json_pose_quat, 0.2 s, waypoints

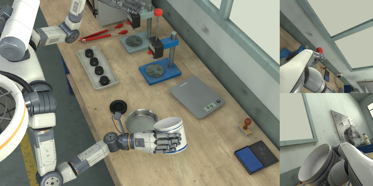R 465 -359 1023, 98 -4 -20, 10 -77 63, 96, tips 16 -13 122, 20 110 122, 3 101 126, -13 99 122, -28 105 101. L 504 78 1313, 21 -98 1, -91 -19 38, 96, tips 15 12 123, 21 -106 124, 4 -106 125, -13 -107 122, -28 -104 102. Camera 66 -930 2031, 29 60 -75, 91 -42 1
{"right": {"position": [0.465, -0.359, 1.023], "rotation": [0.230, 0.733, 0.252, 0.589], "gripper": 0.096, "thumb": [0.016, -0.013, 0.122], "index": [0.020, 0.110, 0.122], "middle": [0.003, 0.101, 0.126], "ring": [-0.013, 0.099, 0.122], "little": [-0.028, 0.105, 0.101]}, "left": {"position": [0.504, 0.078, 1.313], "rotation": [0.544, 0.623, -0.328, 0.457], "gripper": 0.096, "thumb": [0.015, 0.012, 0.123], "index": [0.021, -0.106, 0.124], "middle": [0.004, -0.106, 0.125], "ring": [-0.013, -0.107, 0.122], "little": [-0.028, -0.104, 0.102]}}

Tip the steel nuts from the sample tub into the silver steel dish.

{"right": {"position": [0.452, -0.332, 1.021], "rotation": [0.285, 0.699, 0.310, 0.578], "gripper": 0.088, "thumb": [0.014, 0.016, 0.125], "index": [0.020, 0.085, 0.129], "middle": [0.004, 0.086, 0.126], "ring": [-0.012, 0.092, 0.122]}, "left": {"position": [0.503, 0.079, 1.313]}}
